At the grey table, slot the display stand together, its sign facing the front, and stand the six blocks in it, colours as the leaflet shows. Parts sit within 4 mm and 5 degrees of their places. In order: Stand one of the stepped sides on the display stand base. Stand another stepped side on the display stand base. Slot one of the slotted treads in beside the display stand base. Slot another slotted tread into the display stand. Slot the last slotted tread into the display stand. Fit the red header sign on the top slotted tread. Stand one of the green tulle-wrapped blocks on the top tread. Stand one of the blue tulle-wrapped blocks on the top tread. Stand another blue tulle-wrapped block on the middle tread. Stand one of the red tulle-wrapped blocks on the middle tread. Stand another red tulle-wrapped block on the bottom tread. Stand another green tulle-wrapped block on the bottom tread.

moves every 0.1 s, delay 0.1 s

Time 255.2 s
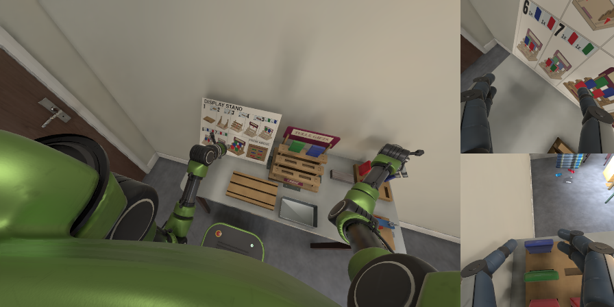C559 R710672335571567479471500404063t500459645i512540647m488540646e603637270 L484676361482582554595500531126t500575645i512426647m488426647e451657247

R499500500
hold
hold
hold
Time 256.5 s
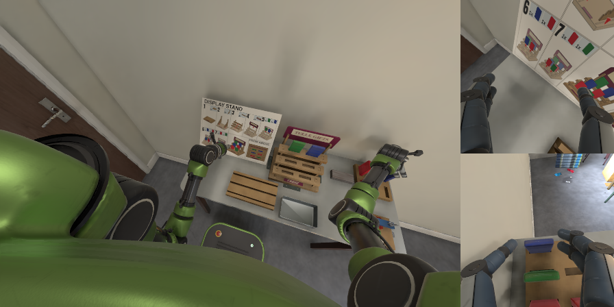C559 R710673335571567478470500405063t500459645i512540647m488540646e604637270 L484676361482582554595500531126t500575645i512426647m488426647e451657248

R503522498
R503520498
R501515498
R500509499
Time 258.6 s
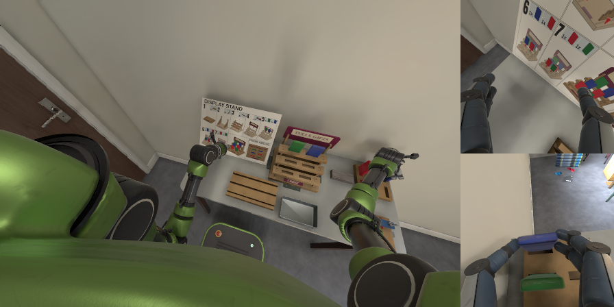C559 R712677335571567478470500404053t500465645i512536647m488534646e605636270 L484676361482582554595500531126t500575645i512426647m488426647e451657247

R491441498500497499500
R479449498500494500500
R466462497500489501500
R452476496499484501500
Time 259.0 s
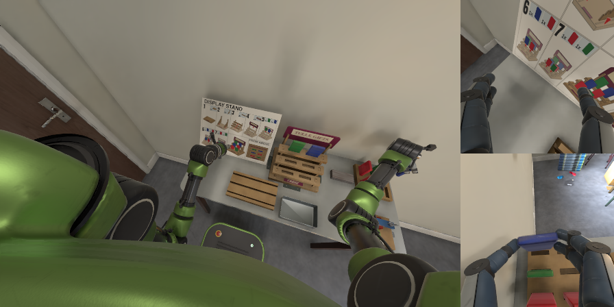C559 R708659335572567481475500403053t500465645i512536647m488534646e603638269 L484676361482582554595500531126t500575645i512426647m488426647e451657248

R440488496499480501500
R433495495499478501500
R430498495499478501500
R430499495499477501500
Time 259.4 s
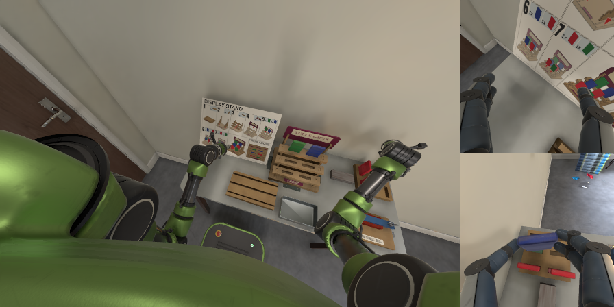C559 R689655334573568497497499400053t500465645i512536647m488534646e593647261 L484676361482582554595500531126t500575645i512426647m488426647e451657248

R430500495499477501500i500489498
R430500495499477501500
R430500495499477502500
R430500496499477502500
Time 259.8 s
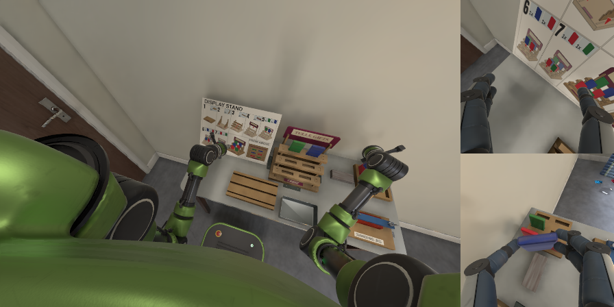C559 R666654332571568516523498403053t500465645i512536647m488534646e580654250 L484676362482582554595500531126t500575645i512426647m488426647e451657248

R430500495499477502500
R430500495499476502500
R430500495499476502500
R431500497499476502500
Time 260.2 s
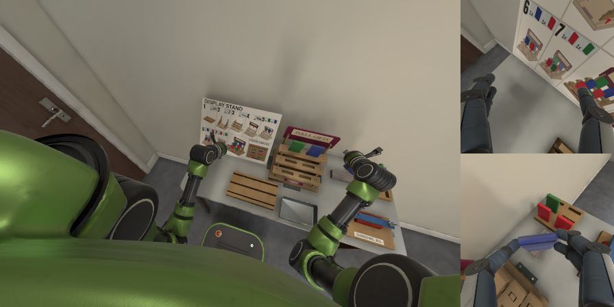C559 R643654331564570533548498412053t500465645i512536647m488534646e570657240 L484676362482582554595500531126t500575645i512426647m488426647e451657248

R431500499499477502500
R432501503499476502500
R433501508499476502500
R435501514499476502500
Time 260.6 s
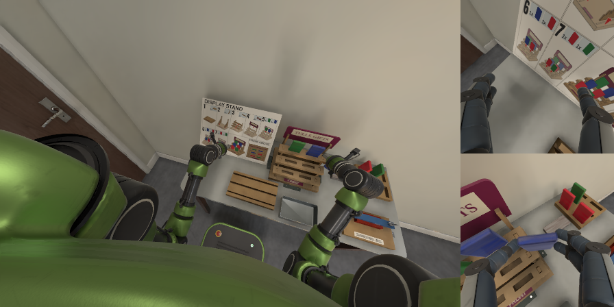C559 R620654332552571548570497428053t500465645i512536647m488534646e563658231 L484676362482582554595500531126t500575645i512426647m488426647e452657248

R437500519499476502500
R438501522499476502500
R439500524499476502500
R445502524499478502500
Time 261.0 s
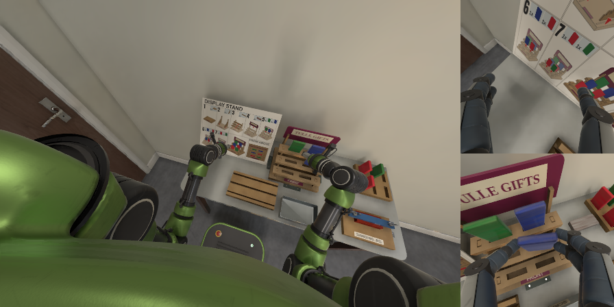C559 R599654338536572559586498450053t500465645i512536647m488534646e562658229 L484676362482582554595500531126t500575645i512426647m488426647e452657248

R453504521499481501500
R466507516499486501500
R479511510500491501500
R490511506
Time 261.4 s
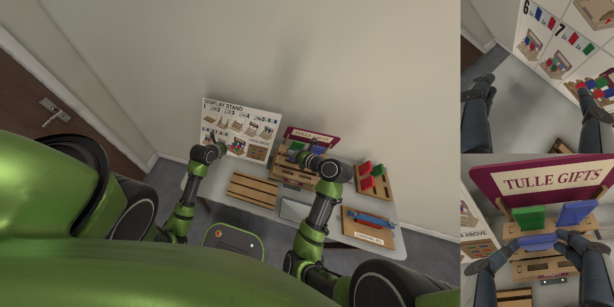C559 R584656345523573564595498468053t500465645i512536647m488534646e563658233 L484676362482582554595500531126t500575645i512426647m488426647e452657248

hold
R499504500
hold
hold
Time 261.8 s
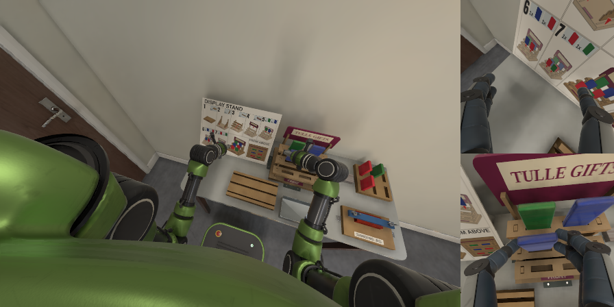C559 R582659346521573565596499471053t500465645i512536647m488534646e563658233 L484676362482582554595500531126t500575645i512426647m488426647e452657248

hold
hold
hold
R500499499
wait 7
R501502499500501500500
R501504498500502500500
R501507498501503500500
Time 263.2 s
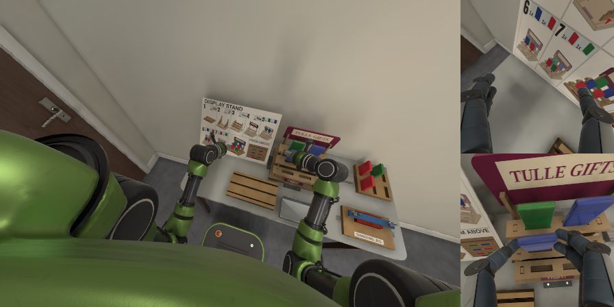C559 R583659346521573565595499470053t500465645i512536647m488534646e563658232 L484676362482582554595500531126t500575645i512426647m488426647e452657248

R500507498
R499508498
R499508499
R500510499
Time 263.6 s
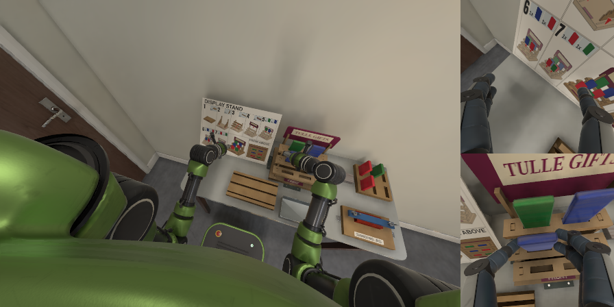C559 R583662346522573565595499468053t500465645i512536647m488534646e562658230 L484676362482582554595500531126t500575645i512426647m488426647e452657248

R500510499
R500507499
hold
hold
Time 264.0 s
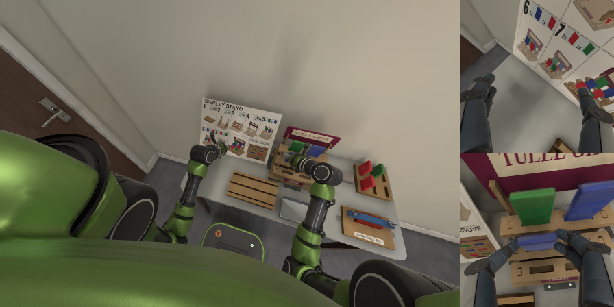C559 R583665346522573565595499468053t500465645i512536647m488534646e561658229 L484676362482582554595500531126t500575645i512426647m488426647e452657248

Rt500508499i500492499m500495500
Rt500503500i500497500m500498500
Rt500499500i500501500m500501500
Rt500498500i500502500m500502500
Rt500497500i500503500m500503500
Rt500496500i500503500m500504500
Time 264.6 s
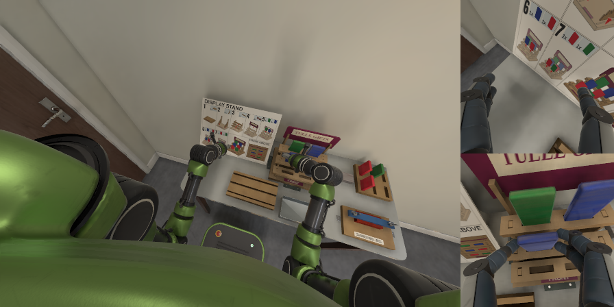C559 R583665346522573565595499468057t500463645i512539647m488536647e561658229 L484676362482582554595500531126t500575645i512426647m488426647e452657248

hold
Ri500501500m500503500
R500497498
R499489495t500499500i500499500
R499479491500501500500
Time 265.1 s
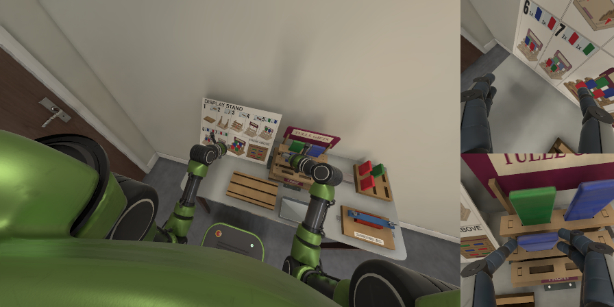C559 R583665345522573565595499468063t500460645i512541647m488539647e561658229 L484676362482582554595500531126t500575645i512426647m488426647e452657248

R504472489500504500500
R512471488500508500500
R525473489500513500500
R535475489500517499500
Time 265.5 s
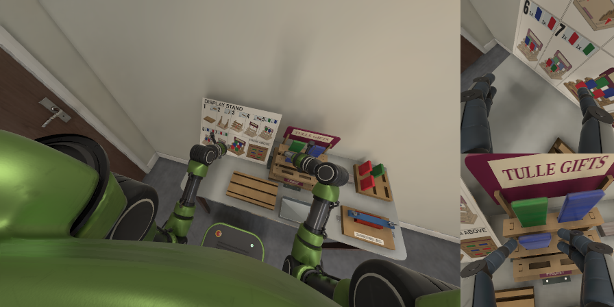C559 R584657343525573564594499465063t500459645i512540647m488540647e562658229 L484676362482582554595500531126t500575645i512426647m488426647e452657248

R543476489501521499500
R547476489501523498500
R548475489501524498500
R548475489501524498500
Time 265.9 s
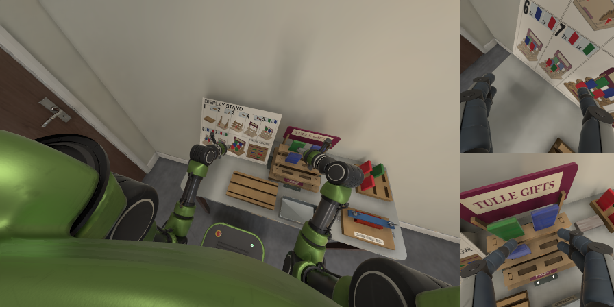C559 R597649339538572558584499445063t500459645i512540647m488540647e563658232 L484676362482582554595500531126t500575645i512426647m488426647e452657248

R548475489501524498500
R549477489501524498500
R549480489501524498500
R549485489501524499500
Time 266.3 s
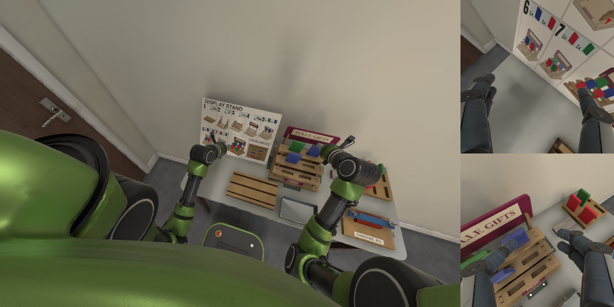C559 R614641336554571545566498425063t500459645i512540647m488540647e566658239 L484676362482582554595500531126t500575645i512426647m488426647e452657248

R548495489501524499500
R548504490501524498500
R549516490500524498500
R549525490500524498500
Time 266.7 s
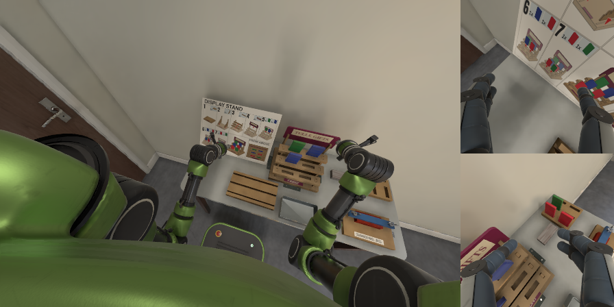C559 R631639332565570530543499410063t500459645i512540647m488540647e570657244 L484676362482582554595500531126t500575645i512426647m488426647e452657248

R549532489501524498500
R548536489501524498500
R549537489501524498500
R549537490501524498500
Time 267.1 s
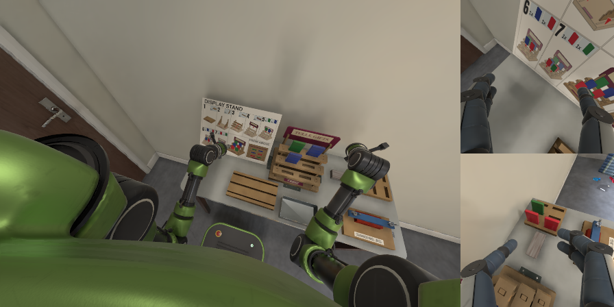C559 R648648329571569511516499401063t500459645i512540647m488540647e572656245 L484676362482582554595500531126t500575645i512426647m488426647e451657248

R549537490501524498500
R549537490501523498500
R545536491501521498500
R540533492500519498500
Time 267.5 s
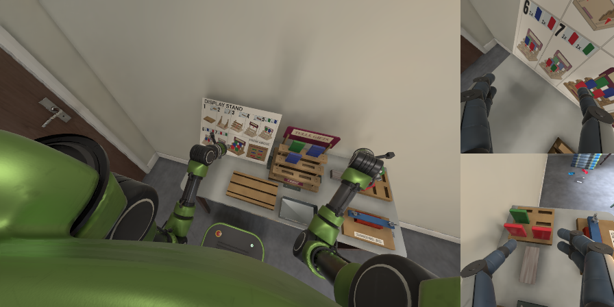C559 R664661326573568491488499401063t500459645i512540647m488540647e575655248 L484676362482582554595500531126t500575645i512426647m488426647e451657248

R528527494500513499500
R516521496500507499500
R507513497
R502508498
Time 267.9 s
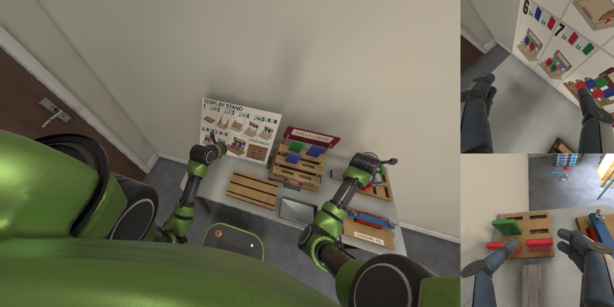C559 R675670323571567479471500404063t500459645i512540647m488540647e579654252 L484676361482582554595500531126t500575645i512426647m488426647e451657248

hold
hold
hold
hold
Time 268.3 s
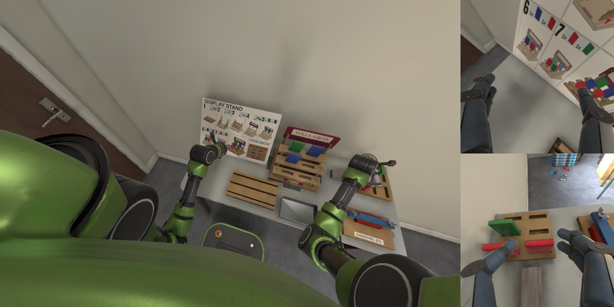C559 R676673323571567478471500404063t500459645i512540647m488540647e579654252 L484676362482582554595500531126t500575645i512426647m488426647e451657248

hold
R501507499
R502514498
R503521498
R503523498
